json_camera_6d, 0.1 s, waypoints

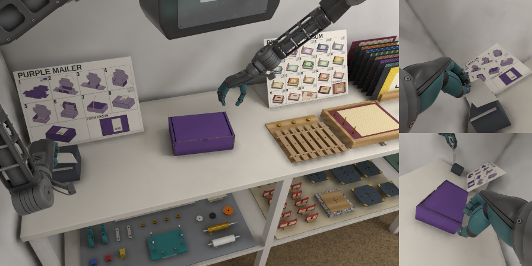R 124 -121 1322, -18 81 56, -98 -7 -21, 41, tips 15 19 124, 21 75 126, 4 75 125, -12 76 122. L -433 60 995, -19 6 98, 14 99 -4, 0, tips 15 -41 123, 24 -51 125, 6 -53 124, -10 -43 55. Base. Camera 908, 3 -75 -66
{"right": {"position": [0.124, -0.121, 1.322], "rotation": [0.132, 0.586, -0.800, -0.975, -0.067, -0.210], "gripper": 0.041, "thumb": [0.015, 0.019, 0.124], "index": [0.021, 0.075, 0.126], "middle": [0.004, 0.075, 0.125], "ring": [-0.012, 0.076, 0.122]}, "left": {"position": [-0.433, 0.060, 0.995], "rotation": [0.971, -0.131, 0.201, 0.141, 0.989, -0.037], "gripper": 0.000, "thumb": [0.015, -0.041, 0.123], "index": [0.024, -0.051, 0.125], "middle": [0.006, -0.053, 0.124], "ring": [-0.010, -0.043, 0.055]}, "base": [0.000, 0.000, 0.000]}

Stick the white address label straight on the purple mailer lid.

{"right": {"position": [0.124, -0.121, 1.323], "rotation": [0.132, 0.586, -0.799, -0.976, -0.066, -0.209], "gripper": 0.041, "thumb": [0.015, 0.019, 0.124], "index": [0.021, 0.075, 0.126], "middle": [0.004, 0.076, 0.125], "ring": [-0.012, 0.076, 0.122]}, "left": {"position": [-0.345, 0.022, 1.023], "rotation": [0.976, -0.122, 0.183, 0.130, 0.991, -0.033], "gripper": 0.000, "thumb": [0.015, -0.047, 0.121], "index": [0.022, -0.047, 0.123], "middle": [0.006, -0.049, 0.122], "ring": [-0.010, -0.043, 0.056]}, "base": [0.000, 0.000, 0.000]}
